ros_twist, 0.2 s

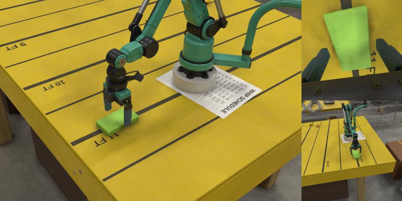R 253 -204 35, 0 0 -100, 64 77 0, 76. Camera 1029 -29 696, -79 -9 -61, -14 99 4

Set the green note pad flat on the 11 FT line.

twist: {linear: {x: 0.000, y: 0.000, z: 0.201}, angular: {x: 0.00, y: 0.00, z: 0.00}}
gripper: {position: 0.076}
